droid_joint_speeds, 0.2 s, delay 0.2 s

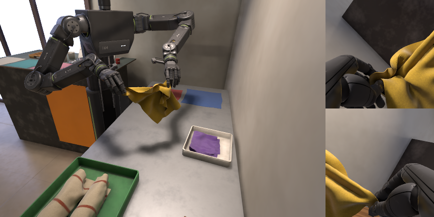R joints 4 41 -21 136 -10 -59 63, 504 -199 1097, 64 14 -76, 77 -17 61, 0, tips 12 33 106, 17 43 106, 5 42 106, -11 39 103, -23 40 92. L joints 99 30 -119 104 8 -28 98, 581 -18 1097, 36 -30 -88, -67 57 -47, 0, tips 18 -56 95, 18 -66 106, 4 -35 103, -11 -38 102, -23 -40 91. Torso joints 841. Base. Camera 1092 -549 1383, -63 61 -48, 69 73 3

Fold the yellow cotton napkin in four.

[0.00, 0.00, 0.00, 0.00, 0.00, 0.00, 0.00, 1.00, 0.000, 0.000, 0.000, 0.000, 0.000, 0.000, 0.000, 0.000, 0.000, 0.000, 0.000, 0.000, 0.000, 0.000, 0.000, 0.00, 0.00, 0.00, 0.00, 0.00, 0.00, 0.00, 1.00, 0.000, 0.000, 0.000, 0.000, 0.000, 0.000, 0.000, 0.000, 0.000, 0.000, 0.000, 0.000, 0.000, 0.000, 0.000, 0.000, 0.000, 0.000, 0.00]
